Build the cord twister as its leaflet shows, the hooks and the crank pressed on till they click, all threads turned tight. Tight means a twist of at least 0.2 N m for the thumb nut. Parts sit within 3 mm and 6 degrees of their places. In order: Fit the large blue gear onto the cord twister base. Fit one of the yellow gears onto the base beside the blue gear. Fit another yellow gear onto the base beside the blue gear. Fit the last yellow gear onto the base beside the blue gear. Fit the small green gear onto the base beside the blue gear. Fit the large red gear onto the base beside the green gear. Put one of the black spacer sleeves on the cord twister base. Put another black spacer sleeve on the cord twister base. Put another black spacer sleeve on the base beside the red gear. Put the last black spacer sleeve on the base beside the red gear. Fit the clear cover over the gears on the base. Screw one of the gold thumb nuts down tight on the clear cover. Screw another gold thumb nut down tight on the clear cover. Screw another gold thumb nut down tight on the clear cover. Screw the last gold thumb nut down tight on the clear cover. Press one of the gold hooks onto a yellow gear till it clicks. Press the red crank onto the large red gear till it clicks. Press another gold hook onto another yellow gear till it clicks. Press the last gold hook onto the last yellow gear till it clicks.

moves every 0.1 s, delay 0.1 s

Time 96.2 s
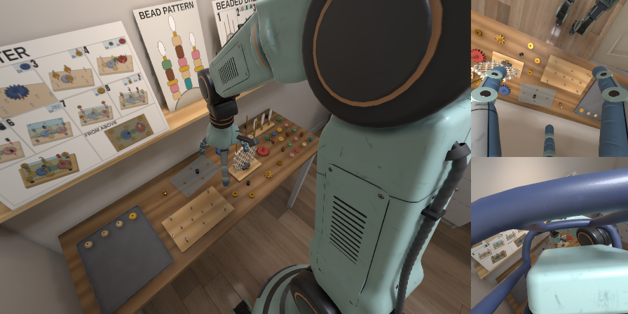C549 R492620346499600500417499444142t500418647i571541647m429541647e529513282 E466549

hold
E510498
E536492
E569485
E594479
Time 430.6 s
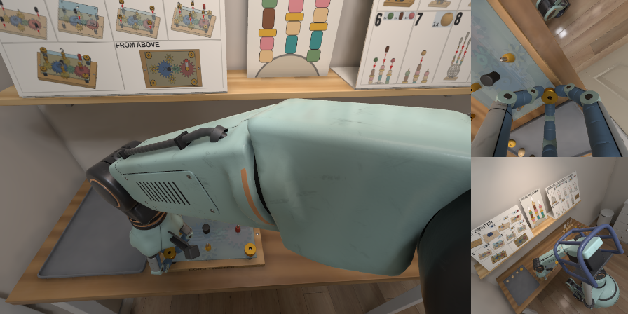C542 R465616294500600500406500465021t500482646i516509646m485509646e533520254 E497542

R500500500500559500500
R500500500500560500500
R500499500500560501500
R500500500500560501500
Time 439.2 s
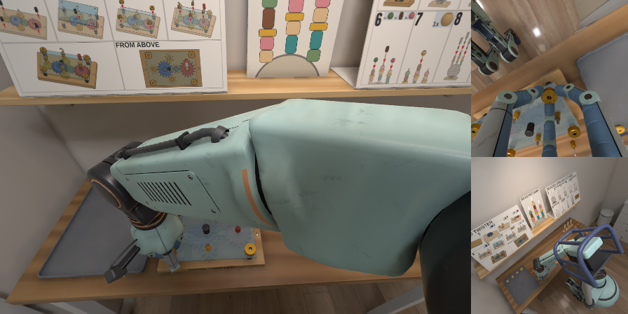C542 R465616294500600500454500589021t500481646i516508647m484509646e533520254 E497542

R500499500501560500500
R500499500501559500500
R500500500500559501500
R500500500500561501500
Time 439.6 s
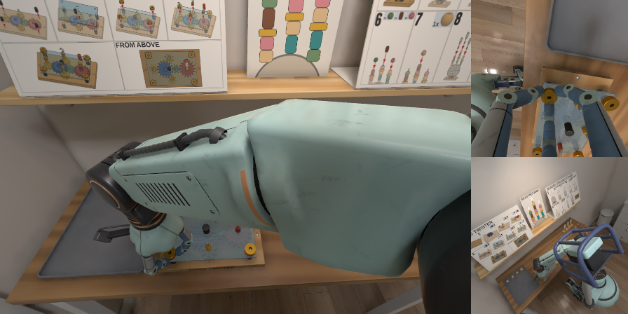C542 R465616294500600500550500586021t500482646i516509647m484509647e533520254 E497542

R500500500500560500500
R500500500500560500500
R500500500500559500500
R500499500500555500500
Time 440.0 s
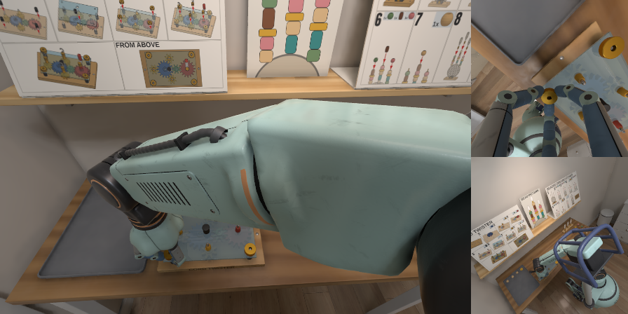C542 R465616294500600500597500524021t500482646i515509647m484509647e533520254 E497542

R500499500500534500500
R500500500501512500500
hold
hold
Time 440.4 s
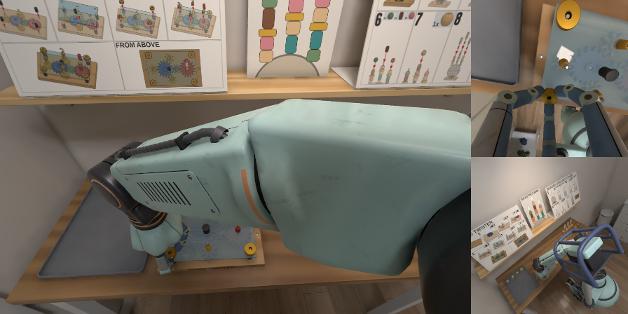C542 R465616294500600500596500472021t500482646i515509647m484509647e533520254 E497542

Rt500509496i488493494m513493494
Rt500503499i496498498m504498498
Rt500499500i501501500m499500500
Rt500497500i503502500m497501500
R500500500t500495500i504502500m496502500
Rt500494500i505503500m495503500
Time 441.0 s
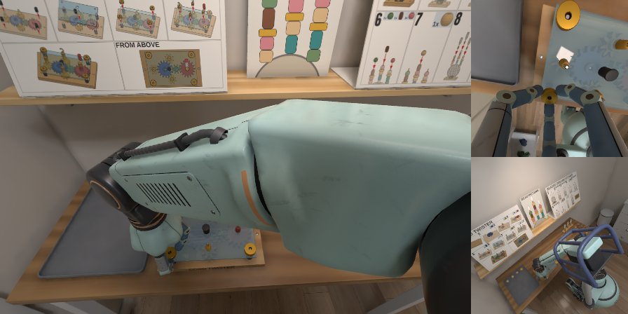C542 R465616294500600500596500472026t500479646i518510647m481510647e533520254 E497542

Rt500497500m497503500
Ri502501500
R500500500500496500500
R500500500500475500500
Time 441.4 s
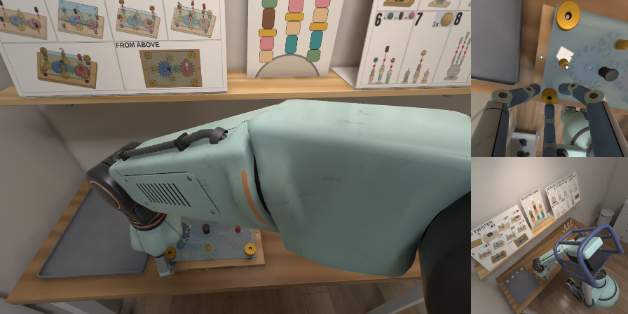C542 R465616294500600500596500473035t500475646i522513647m478513647e533520254 E497542

R500500500499453500500
R500500500499443500500
R500500500500441500500
R500500500500441500500
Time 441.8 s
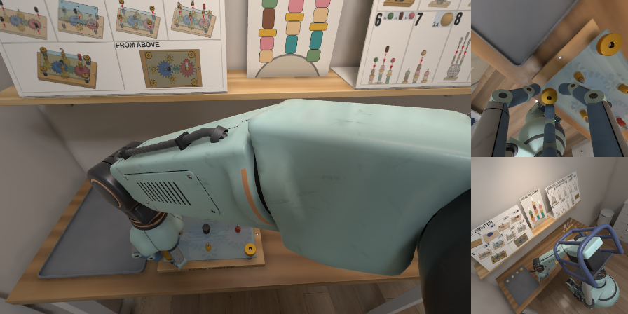C542 R465616294500600500592500540035t500475646i522513647m478513647e533520254 E497542

R500500500500440500500
R500500500500441499500
R500500500500441499500
R500500500500440500500
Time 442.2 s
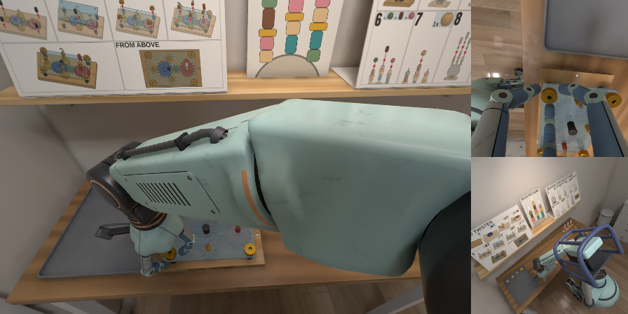C542 R465616294500600500525500597035t500475646i522513647m478513647e533520254 E497542

R500500500500441500500
R500500500500440500500
R499500500500440499500
R500500500500441499500
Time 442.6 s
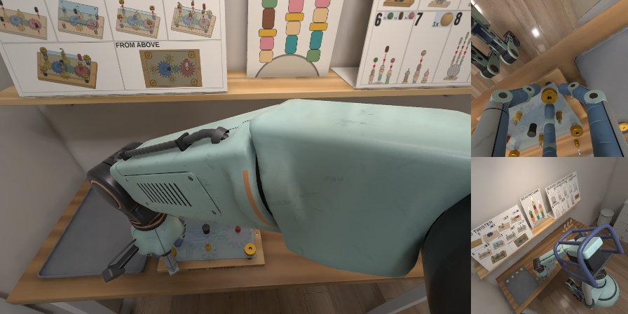C542 R465616294500600500441500581035t500475646i522513647m478513647e534520254 E497542

R500500500500439499500
R500500500500441500500
R500500500499440500500
R500500500500441499500
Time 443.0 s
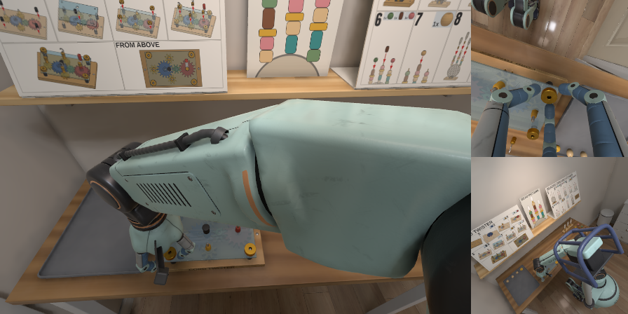C542 R464616294500600500400500491035t500475646i522513647m478513647e533520254 E497542

R500500500500442499500
R500500500500441500500
R500500500500441500500
R500500500500441499500
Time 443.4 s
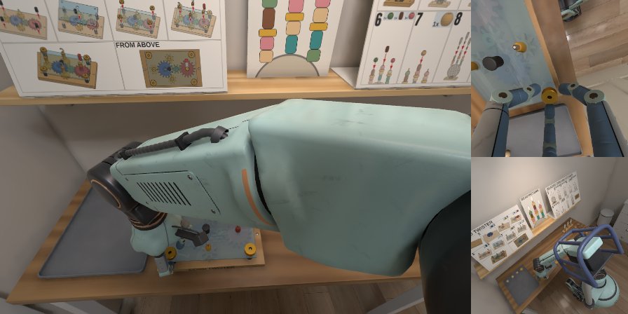C542 R464616294500600500436500423035t500475646i522513647m478513647e533520254 E497542

R500500500500441499500
R500500500500441500500
R500500500500440500500
R500500500500440500500
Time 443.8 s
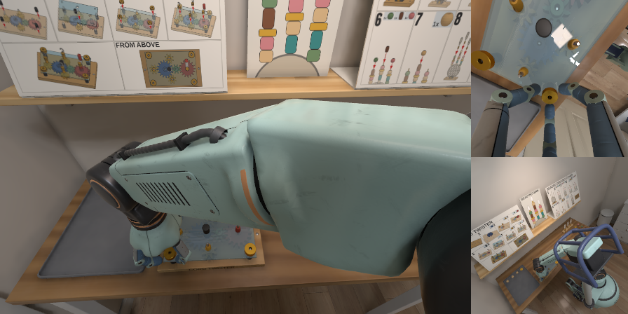C542 R464616294500600500520500402035t500475646i522513647m478513647e533520254 E497542

R500500500500446500500
R500500500500465500500
R500500500500487500500
hold
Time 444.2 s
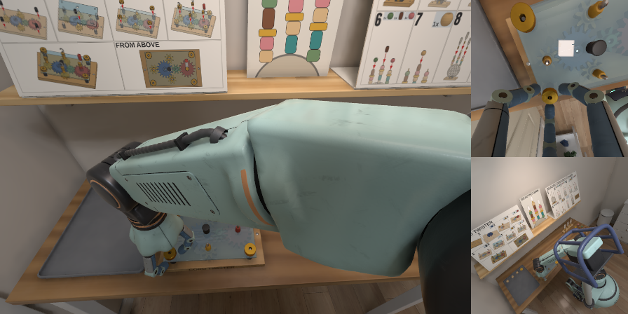C542 R464616294500600500574500433035t500475646i522513647m478513647e533520254 E497542

hold
Rt500505500i495497500m505497500
hold
Ri495497499
Rt500505500i495497499m505497499
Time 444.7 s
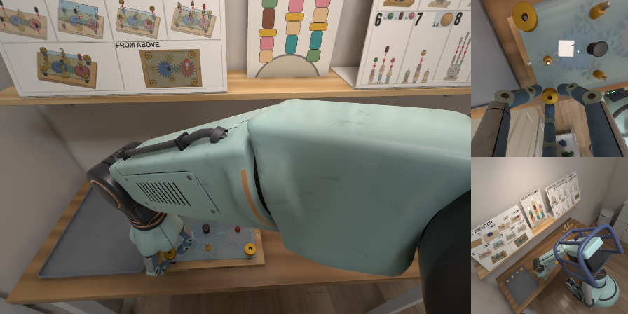C542 R464616294500600500574500433028t500479646i519511647m481511647e533520254 E497542

Ri499499499m505497499
Rt500501500i499499499m502499499
Rt500504497i492496496m507495496
Rt500508496i487492494m512493494
R500500500500504500500t500509496m512493494
R500499500500525500500
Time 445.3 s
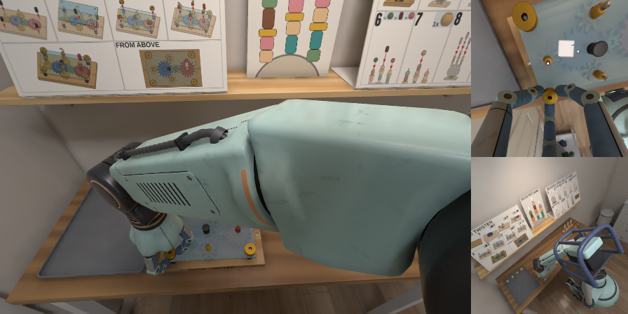C542 R464616294500600500574500433022t500481646i517509646m484509646e533520254 E497542

R500499500500547500500i488494494
R500500500500557500500i487494494
R500500500500559500500t500510496i485493493m513491493
R500499500500560500500t500511495i484493492m514490492
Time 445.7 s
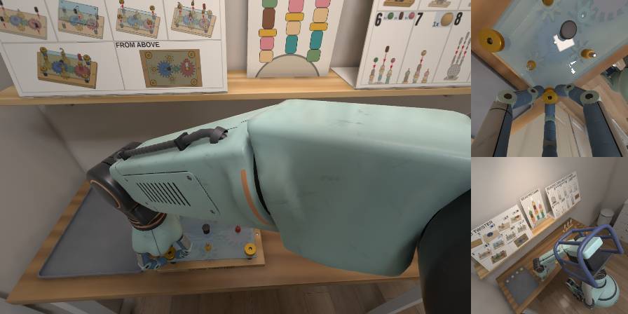C542 R464616294500600500514500401021t500481646i517509646m485510646e533520254 E497542

R500499500500560500500t500512494i483492491m515490491
R500500500500560500500
R500500500500560500500
R500499500501559500500
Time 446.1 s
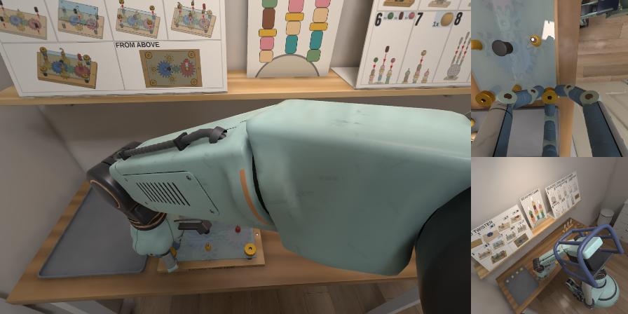C542 R464616294500600500439500420021t500482646i517509646m485509646e533520254 E497542

R500499500501560501500
R500499500500560501500
R500499500500559501500
R500500500500560500500
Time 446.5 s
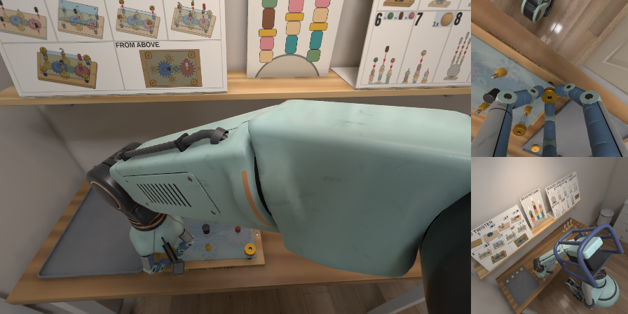C542 R465616294500600500400500497021t500482646i517509646m485509646e533520254 E497542

R500499500500559500500
R499499500500560501500
R499499500500560501500
R500499500500560500500
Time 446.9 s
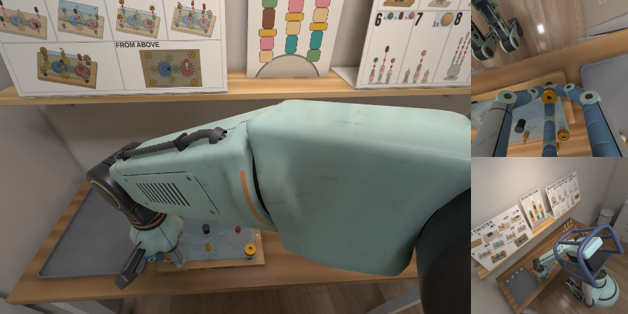C542 R465616294500600500435500576021t500481646i516508646m484509646e533520254 E497542

R500500500500559500500
R500499500500560501500i483493492
R500499500501560501500
R499500500500559500500
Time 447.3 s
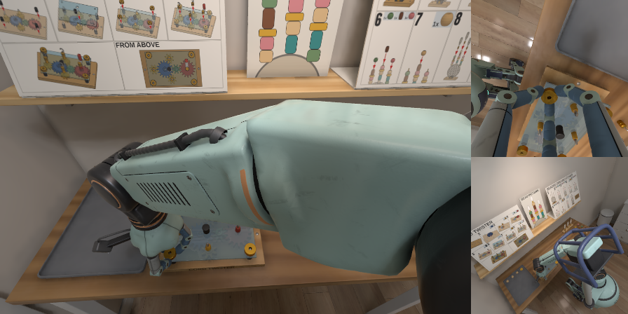C542 R465616294500600500520500598021t500481646i516509646m484509646e533520254 E497542

R499499500500560500500
R500499500500560500500
R500500500501561500500
R500500500500560500500
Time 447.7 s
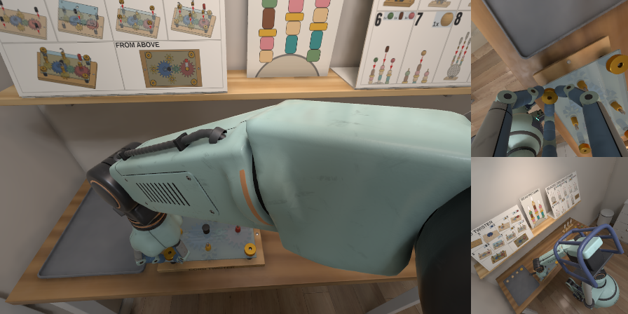C542 R465616294500600500593500536021t500482646i516509646m484509646e533520254 E497542

R500499500500556501500
R500499500500535500500
R500499500500512500500
Rt500510496i486493493m513492493
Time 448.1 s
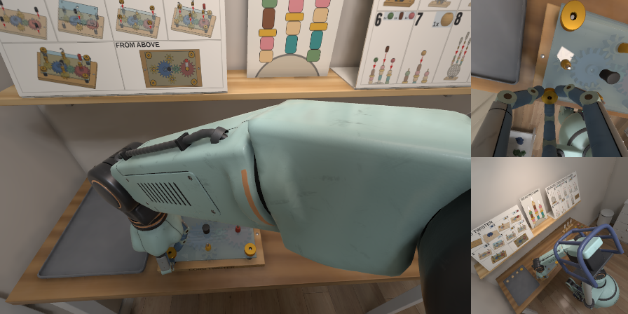C542 R465616294500600500597500474021t500482646i516509646m484509646e533520254 E497542

hold
Rt500508497i489495494m511493495
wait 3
R500499500
hold
hold
Rt500504498i494497497m506496497
Rt500499500i499500500m501500500
Rt500498500i502501500m498501500
Rt500496500i503502500m496502500
Rt500496500i504502500m496502500
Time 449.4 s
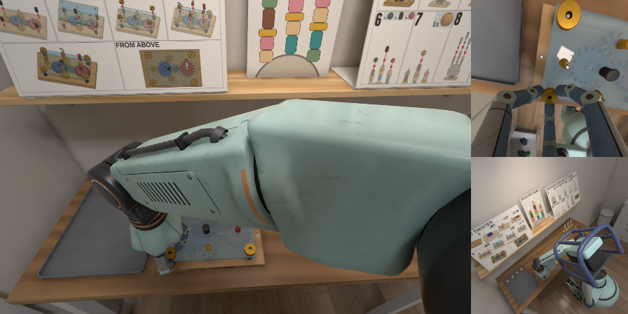C542 R465616294500600500596500472024t500480646i517510647m483510647e533520254 E497542

Ri503502500m496502500
Rt500498500
hold
R500500500500487500500t500499500i501500500
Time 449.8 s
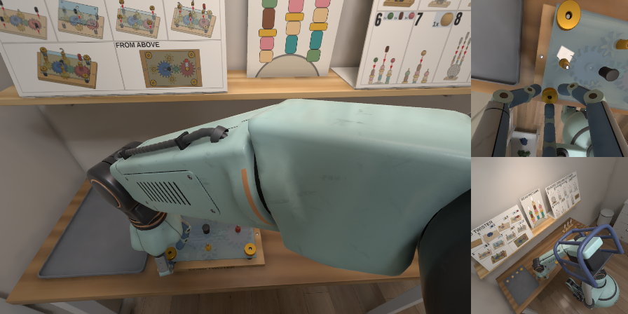C542 R464616294500600500596500472033t500476646i521512647m478512647e533520254 E497542

R500500500500463500500
R500500500500446500500
R500500500500441500500
R500500500500440500500
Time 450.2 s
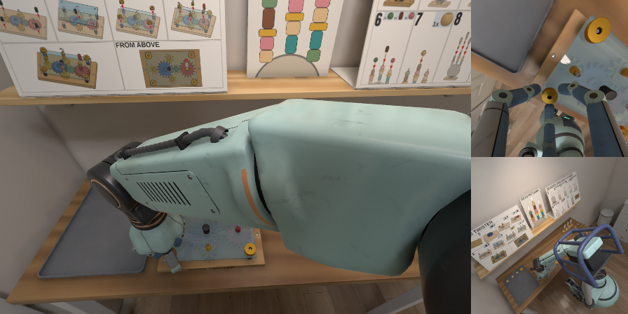C542 R464616294500600500598500519034t500475646i522512647m478513647e533520254 E497542

R500500500500439499500
R500500500500441499500
R500500500500440500500
R500500500500440500500
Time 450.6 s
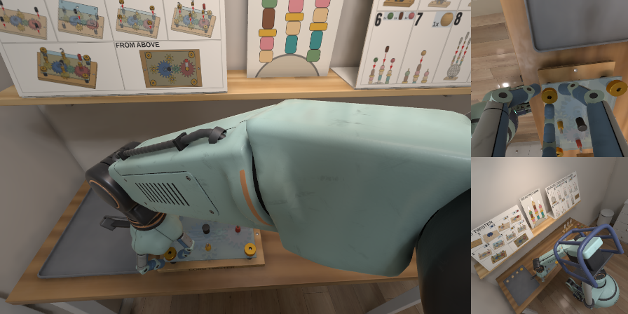C542 R464616294500600500547500588034t500475646i522512647m478513647e533520254 E497542

R500500500500440500500
R500500500500440499500
R500500501500440499500
R500500500499440500500
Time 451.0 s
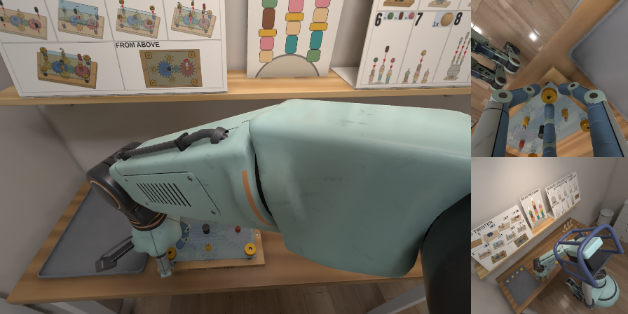C542 R465616294500600500460500592034t500475646i522512647m478513647e533520254 E497542

R500500500499441500500
R500500500500440500500
R500500500500441499500
R500500500500440499500
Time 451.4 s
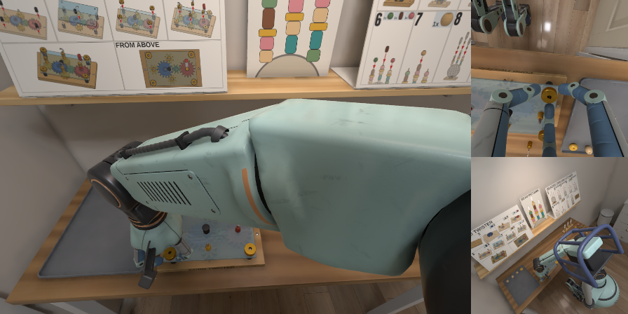C542 R464616294500600500403500526034t500475646i522512647m478513647e533520254 E497542

R500500500500441500500
R500500500500440500500
R500500500500440500500
R500500500500440500500
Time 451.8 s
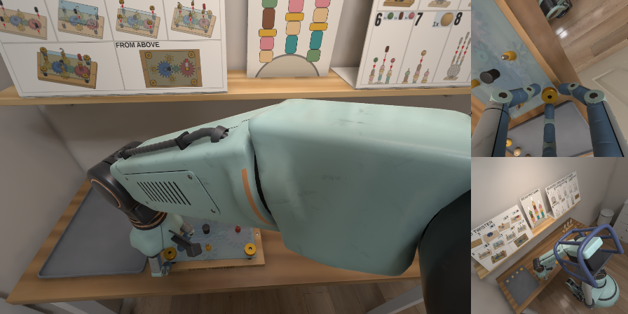C542 R465616294500600500420500441034t500475646i522512647m478513647e533520254 E497542

R500500500500441500500
R500500500500441499500
R500500500500440499500
R500500500500441500500
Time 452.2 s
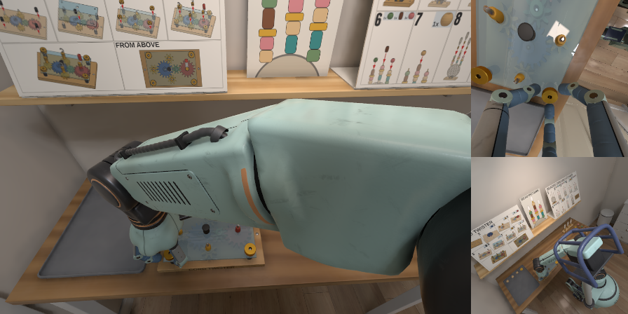C542 R465616294500600500508500400034t500475646i522512647m478513647e533520254 E497542

R500500500500441500500
R500500500500453500500
R500500500500478500500
hold
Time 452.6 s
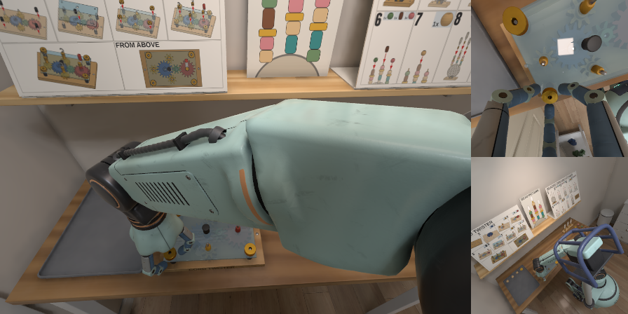C542 R464616294500600500571500429034t500475646i522512647m478513647e533520254 E497542

hold
hold
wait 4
Rt500504500i495498500m505497499
hold
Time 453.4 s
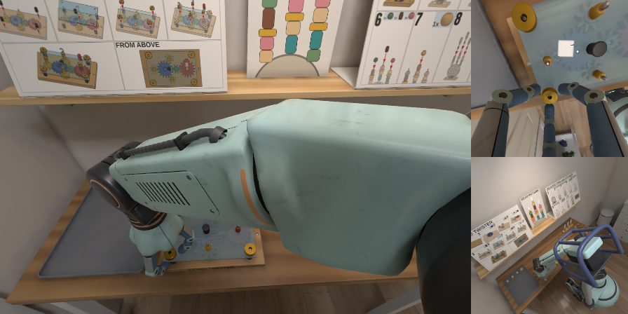C542 R465616294500600500574500433033t500476646i521512647m478512647e533520254 E497542

Rt500504500i495498500m505497500
Rt500504500i495497500m504498500
Rt500504500i498498500m504498500
Rt500505500i500500499m500500499
Rt500504498i493496496m507496497
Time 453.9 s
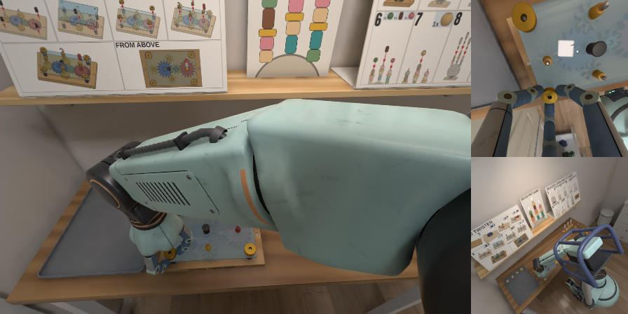C542 R464616294500600500574500433024t500481647i518510647m482510647e533520254 E497542

R500501500t500508496i486492493m513493493
Rt500512493i482489490m518490490
hold
R500500500500513500500m517491491
R500500500500537500500t500511495
R500500500500554501500i483491491
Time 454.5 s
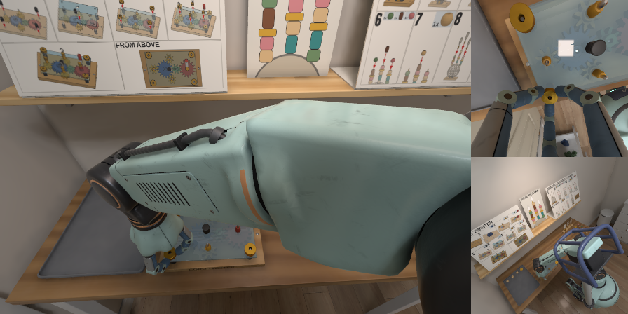C542 R465616294500600500569500428021t500482646i516509646m484510646e533520254 E497542

R500500500500558501500
R500500500500559500500
R500500500500560500500
R500500500500560500500i482492491m515490492
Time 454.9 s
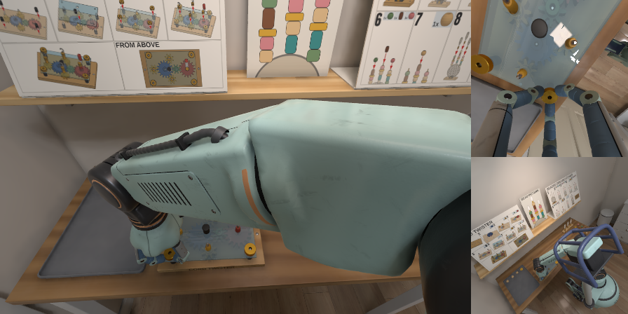C542 R465616294500600500492500400021t500482646i517508646m485510646e533520254 E497542

R500500500500561500500
R499500500500559500500
R499500500500559500500
R500500500500559500500
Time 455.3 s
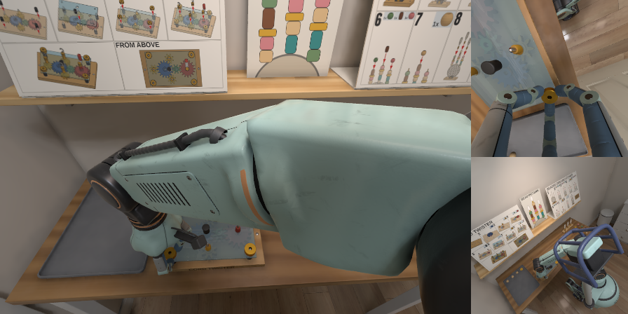C542 R464616294500600500417500445021t500482646i516509646m485509646e533520254 E497542

R500500500500560501500
R500500500501559501500t500512494i482493491m515490492
R500500500500560500500
R499500500500559500500
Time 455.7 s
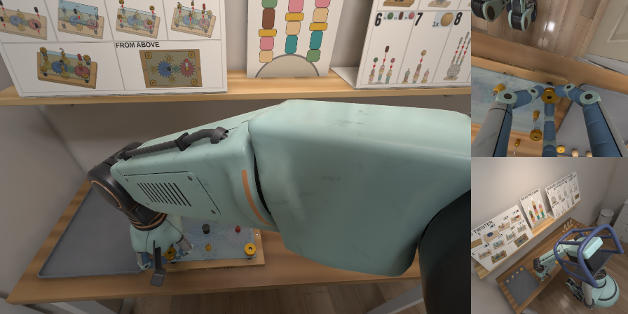C542 R464616294500600500405500531021t500482646i516509646m484509646e533520254 E497542

R500500500500560500500
R500500500500560501500
R500500500500559501500
R500500500500560500500
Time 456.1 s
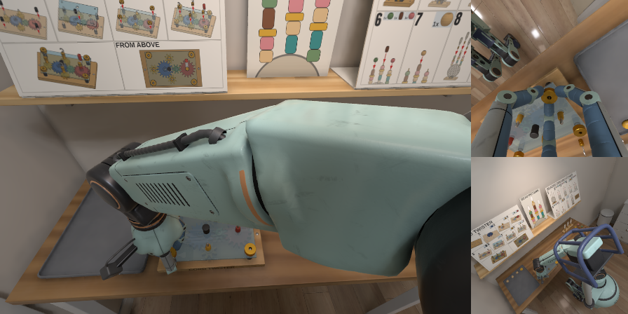C542 R464616294500600500475500597021t500482646i515509646m483509646e533520254 E497542

R500500500500559500500
R500500500500559500500
R500500500500561501500
R500500500501559501500
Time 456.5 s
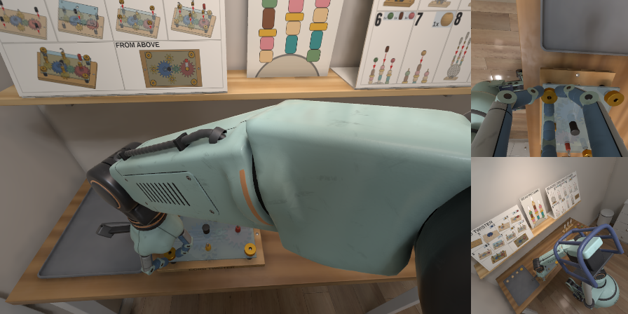C542 R464616294500600500551500586021t500482646i515509646m484509646e533520254 E497542

R500500500501560500500
R500500500500560500500
R500500500500558501500
R500500500500546500500i484492492m517491491
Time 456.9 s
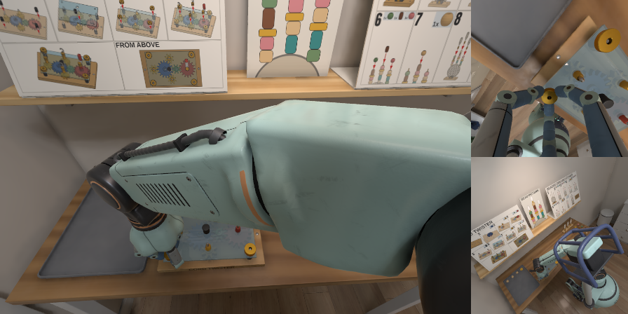C542 R465616294500600500599500514021t500482646i515509646m484509646e533520254 E497542

R499500500500523500500
hold
hold
R500500500500500500500t500509497i487494494m512492494
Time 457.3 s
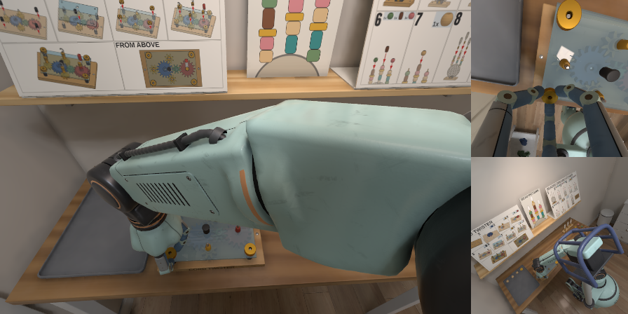C542 R464616294500600500596500473021t500482645i516510646m484509646e533520254 E497542

Rt500503499i495498498m504497498
Rt500499500i501501500m499501500
Rt500497500i503502500m497502500
Rt500495500i504502500m496502500
hold
Rt500498500i503502500m497502500
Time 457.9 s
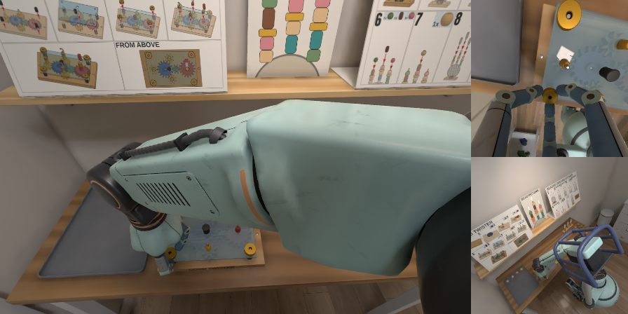C542 R464616294500600500596500472027t500479646i519511647m481511647e533520254 E497542

Rt500499500i502501500m498501500
R500500500500496500500t500499500
R500500500500477500500
R500500500500457500500
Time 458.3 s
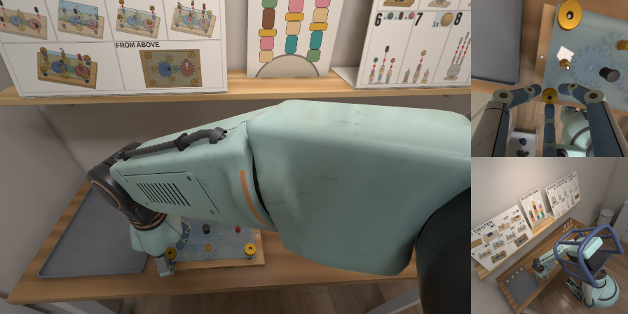C542 R464616294500600500597500475033t500476646i522513647m478513647e533520254 E497542

R500500500500448500500
R500500500500446500500
R500500500500446500500
R500500500500445499500
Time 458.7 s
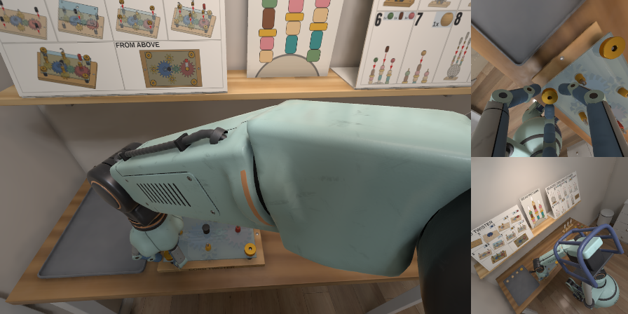C542 R464616294500600500590500544034t500475646i522513647m478513647e533520254 E497542

R500500500500446499500
R500500500500445500500
R500500501500446500500
R500500501500446500500
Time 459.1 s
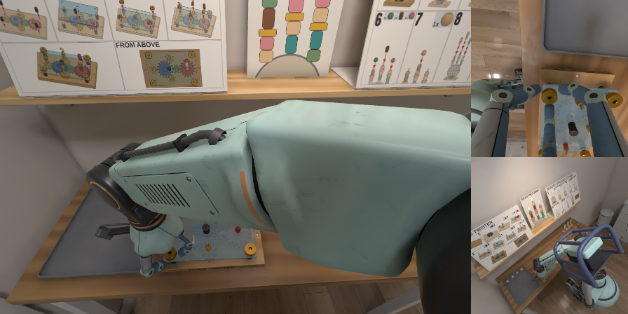C542 R464616294500600500528500596034t500475646i522513647m478513647e533520254 E497542

R500500500500446499500
R500500500500446499500
R500500500499446499500
R500500500499446500500
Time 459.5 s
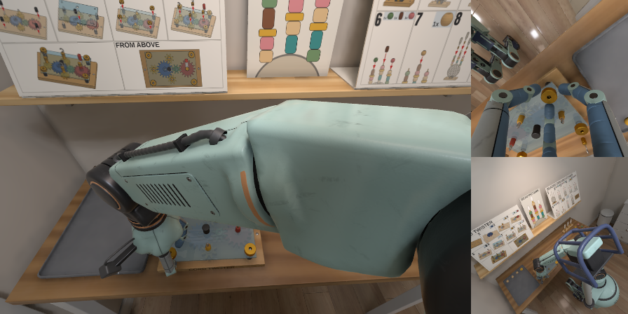C542 R464616294500600500449500586034t500475646i522513647m478513647e533520254 E497542

R500500500500446500500
R500499500500446500500
R500500500500446499500
R500500500500445499500
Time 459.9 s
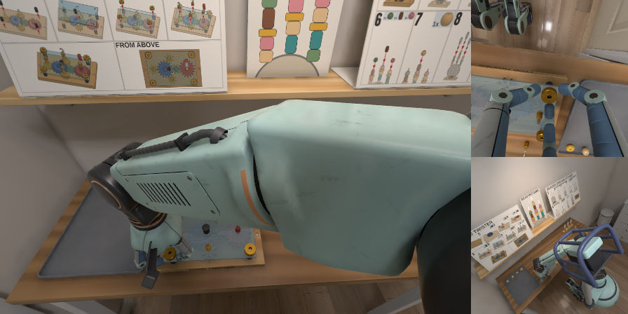C542 R464616294500600500403500522034t500475646i522513647m478513647e533520254 E497542

R500500500500446500500
R500500500500449500500
R500500500500467500500
hold
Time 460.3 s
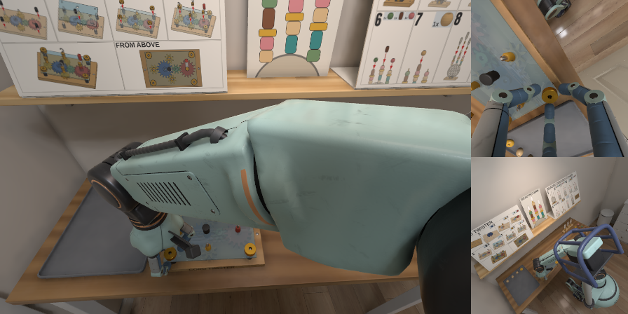C542 R464616294500600500420500440034t500475646i522513647m478513647e533520254 E497542

hold
hold
Rt500504501i495497500m505497500
hold
Rt500505500i495497500
